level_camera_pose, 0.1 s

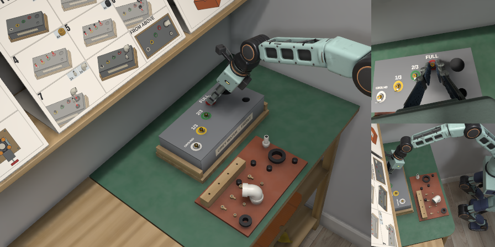R 1 950 1039, -44 85 29, 54 0 84, 17. Base. Camera 1871, -7 71 70, 100 10 0
R500738510456585529554500584017 B500500500

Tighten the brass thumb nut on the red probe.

R500737511448585512522500598017
